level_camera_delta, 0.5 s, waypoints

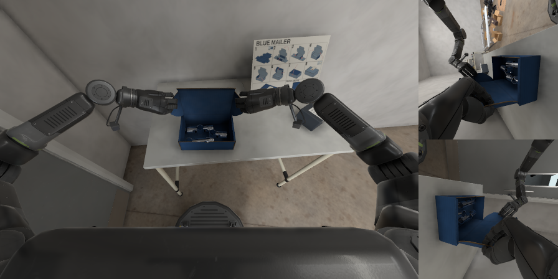R 135 403 422, -35 63 70, -90 -1 -44, 0, tips 15 37 124, 20 50 124, 4 54 125, -13 60 121, -28 51 110. L -158 403 419, 33 62 71, -91 1 41, 0, tips 15 -39 124, 20 -52 125, 4 -56 124, -13 -60 121, -27 -53 110. Base. Head 0 55. Camera 589, 0 84 54, 100 0 0

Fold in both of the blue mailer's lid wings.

R474504483498527512499t501511496i501497498m500495497r500500500l500500500 L527504483498473488499t502488496i500508497m500502500r500500500l500500500 B500500500
